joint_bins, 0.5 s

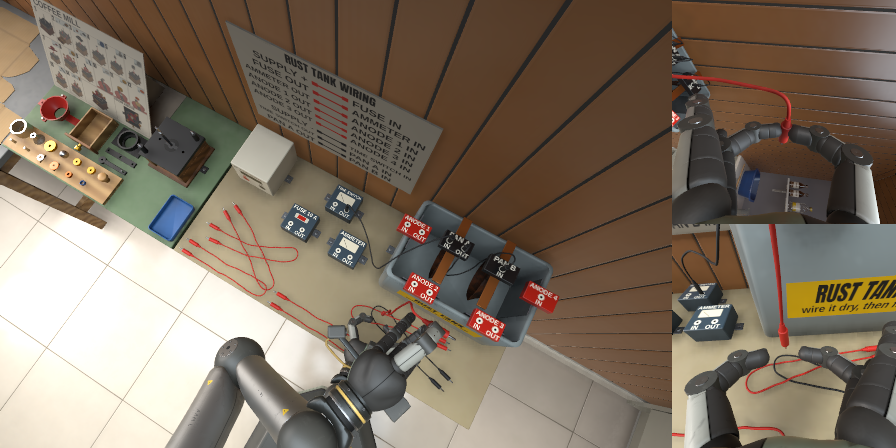R joints 12 -6 -65 77 62 -32 96, 571 84 869, 90 0 -43, 0 -100 1, 30, tips 0 -25 129, 23 103 129, 0 23 131, -23 100 132. L joints 48 15 -46 138 59 -87 161, 568 46 1377, 93 -34 -10, 8 -5 100, 6, tips 0 14 127, 23 -88 141, 0 -10 132, -23 -78 145. Torso joints 821. Base. Camera 487 158 1969, 23 14 -96, 51 -86 -1

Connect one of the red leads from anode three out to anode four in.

149 131 119 113 122 108 146 38 128 133 128 128 128 128 128 124 128 128 128 128 129 129 127 129 127 127 130 0 128 128 128 128 128 128 128 128 128 128 128 128 128 128 128 128
